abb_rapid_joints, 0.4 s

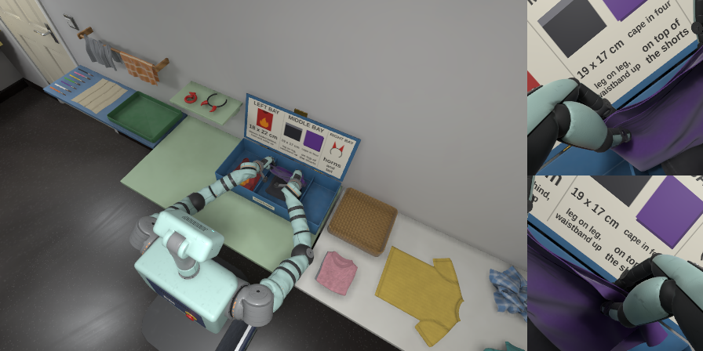R joints 64 23 -42 66 31 -56 71, 713 -62 151, 37 21 -91, 93 0 38, 0, tips 13 38 103, 19 49 106, 4 52 104. L joints 57 14 -23 66 25 -59 56, 713 70 150, 37 -20 -91, -93 0 -38, 0, tips 13 -35 104, 19 -45 106, 4 -49 104. Torso joints 263. Base. Camera -73 -336 1385, 48 28 -83, 51 -86 1
T_ROB_R: MoveAbsJ [63.5,23.3,-42.2,66.1,31.5,-55.6,70.6], vmax, fine, tool0;
T_ROB_R: g_MoveTo 0.3;
T_ROB_R: Set_thumb [12.9,37.7,103.1];
T_ROB_R: Set_index [18.6,48.7,105.8];
T_ROB_R: Set_middle [3.5,52.3,104.4];
T_ROB_L: MoveAbsJ [57.1,14.4,-23.3,66.4,25.1,-59.2,55.8], vmax, fine, tool0;
T_ROB_L: g_MoveTo 0.0;
T_ROB_L: Set_thumb [12.7,-34.7,104.3];
T_ROB_L: Set_index [18.9,-45.2,106.4];
T_ROB_L: Set_middle [4.0,-48.6,104.3];
Set_torso [262.6];
Set_base [0.0,0.0,0.0];

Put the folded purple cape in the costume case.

T_ROB_R: MoveAbsJ [60.6,23.6,-42.1,69.3,30.1,-56.9,72.2], vmax, fine, tool0;
T_ROB_R: g_MoveTo 0.0;
T_ROB_R: Set_thumb [14.4,48.2,98.9];
T_ROB_R: Set_index [17.2,37.7,101.7];
T_ROB_R: Set_middle [3.6,49.8,103.3];
T_ROB_L: MoveAbsJ [54.5,15.1,-25.0,69.5,25.0,-60.3,58.1], vmax, fine, tool0;
T_ROB_L: Set_thumb [14.5,-48.3,98.6];
T_ROB_L: Set_index [17.0,-32.7,101.2];
T_ROB_L: Set_middle [4.0,-45.6,102.9];
Set_base [-0.1,0.0,0.0];
